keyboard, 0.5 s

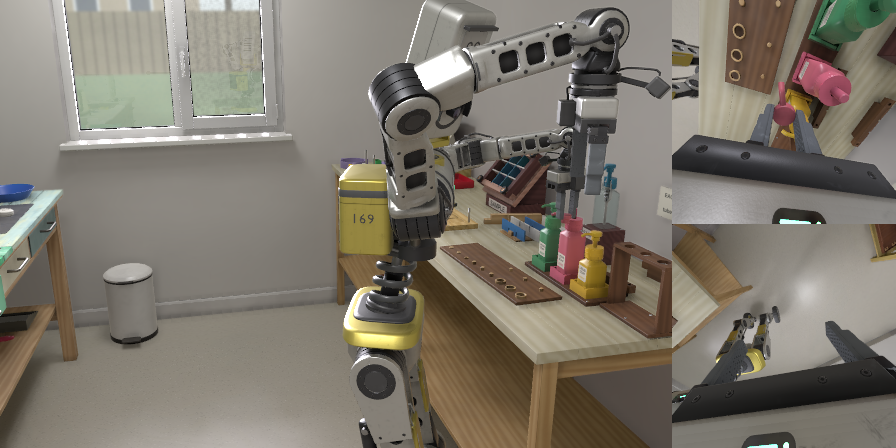R 368 204 920, 0 100 0, -18 0 -98, 110. L 613 462 1631, 0 100 0, 94 0 33, 28. Base. Camera 1534, 0 28 96, 100 1 0

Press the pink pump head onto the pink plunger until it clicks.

L> d29 r35 w35 q40 x6
